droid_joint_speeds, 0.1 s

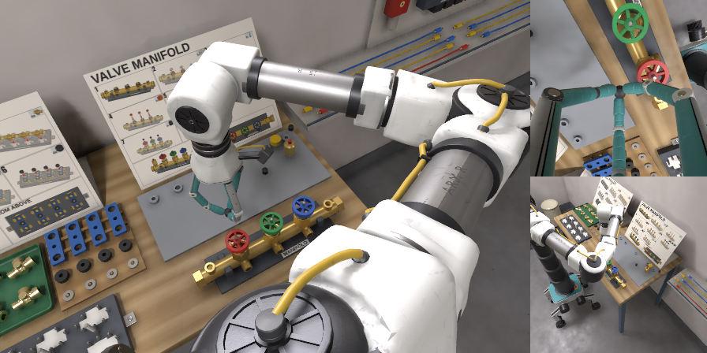R joints 60 65 -68 119 -104 91 101, 393 -249 141, 1 0 -100, -64 77 -1, 10, tips 0 -10 199, 11 6 199, -10 6 199. Torso joints 512. Base. Camera 10 -193 769, 55 -20 -81, -38 -92 -3

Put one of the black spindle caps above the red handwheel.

[-0.03, 0.17, -0.03, 0.32, 0.02, -0.04, 0.17, 1.00, 0.000, 0.000, 0.000, 0.000, 0.000, 0.000, 0.000, 0.000, 0.000, 0.000, 0.000, 0.000, 0.00]
